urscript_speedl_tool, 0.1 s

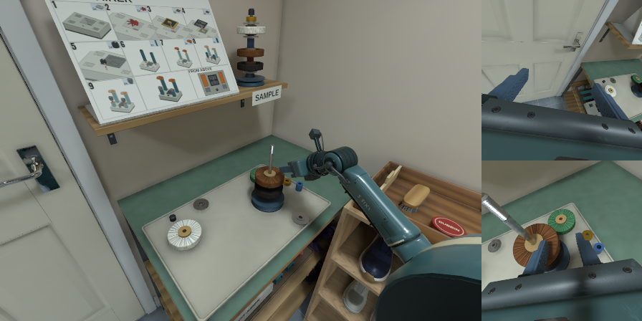R 164 398 587, -38 58 72, 89 0 46, 48. L -530 123 9, -24 48 85, 95 -5 30, 110. Base. Head -27 32. Camera 551, 0 53 85, 100 0 0

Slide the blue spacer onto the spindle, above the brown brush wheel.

speedl(in_tool([-0.032, 0.197, 0.069, -0.35, 0.04, 0.32]), a=5) # right
rq_move(143) # right
speedl(in_tool([0.000, 0.000, 0.000, 0.00, 0.00, 0.00]), a=5) # left
rq_move(0) # left
set_base([0.000, 0.000, 0.00])
set_head([0.00, 0.00])
